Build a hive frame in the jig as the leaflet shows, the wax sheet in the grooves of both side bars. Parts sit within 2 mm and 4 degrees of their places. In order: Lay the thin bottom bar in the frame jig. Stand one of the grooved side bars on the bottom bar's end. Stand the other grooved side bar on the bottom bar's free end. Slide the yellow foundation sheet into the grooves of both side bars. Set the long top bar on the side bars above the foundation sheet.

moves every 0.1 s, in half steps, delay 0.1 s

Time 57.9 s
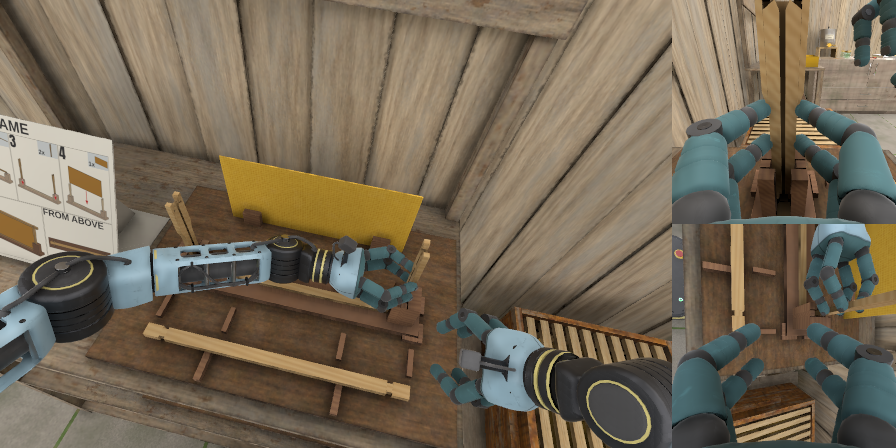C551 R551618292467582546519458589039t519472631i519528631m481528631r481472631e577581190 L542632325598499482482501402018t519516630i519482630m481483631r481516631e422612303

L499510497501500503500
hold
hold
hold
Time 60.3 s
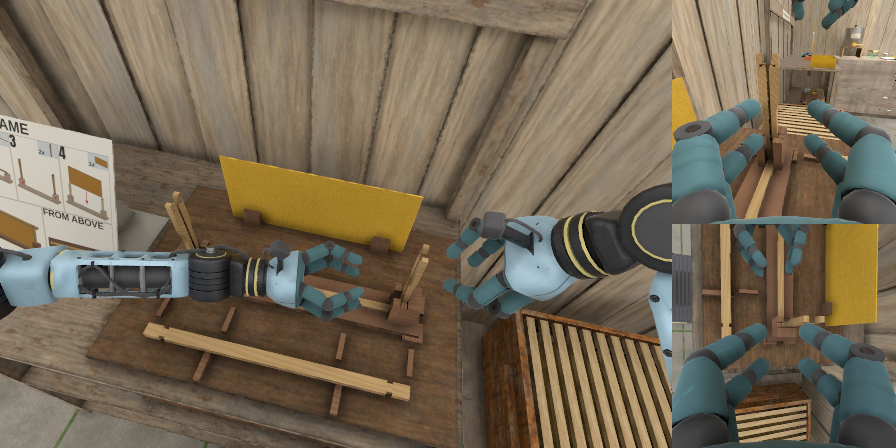C551 R548591313463587531519475595028t519477631i519522631m481522631r481477631e581587235 L514618317600503505505500400040t518528631i519472631m481472631r481528631e383613304

R420474624 L427386433500452500500e453532472
R416488623 L436398442501456498500e479522482
R411506619 L451418454501466498500
R408522615 L466444470501476498500
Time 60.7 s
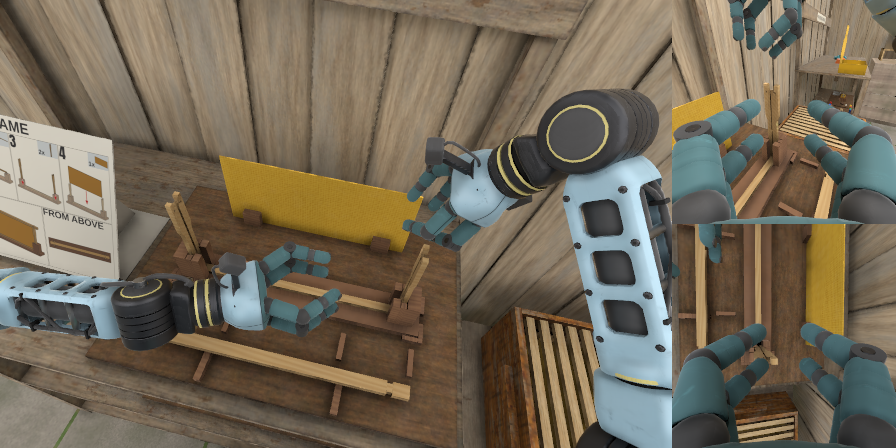C551 R535589333463588530519475595029t519477631i519523631m481523631r481477631e571584255 L504602308596504529529500404040t518528631i519472631m481472631r481528631e377617301

R407534613 L480468484
R405542612
R405546612
R407548607
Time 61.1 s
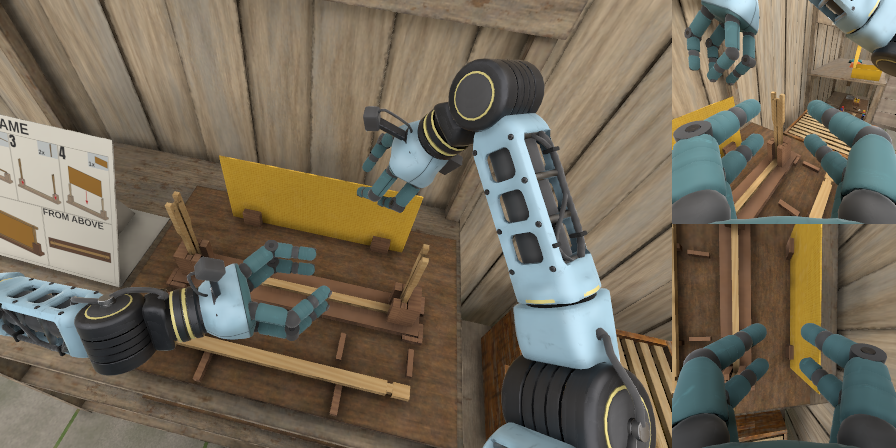C551 R521595351463588530519475595029t519477631i519523631m481523631r481477631e558583270 L501598306594503534534500406040t518528631i519472631m481472631r481528631e378618301

R410550601 L499498497500500500500
R416552588
R426554573
R441550555
